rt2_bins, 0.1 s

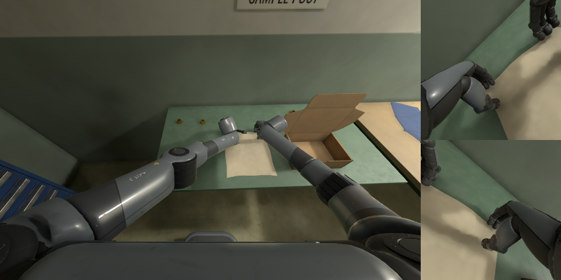R 693 -294 24, 1 0 -100, 100 0 1, 36, tips 17 21 123, 26 73 124, 6 73 125, -15 74 120. L 684 -104 23, 0 0 -100, -100 9 0, 36, tips 17 -21 123, 26 -73 124, 6 -73 124, -15 -73 121. Base. Head 0 52. Camera 125 0 690, 61 0 -79, 0 -100 0

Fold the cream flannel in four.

0 128 128 128 128 128 128 158 128 128 128 128 128 128 128 128 128 128 128 128 128 128 128 128 128 128 160 128 128 128 128 128 128 128 128 128 128 128 128 128 128 128 128 128
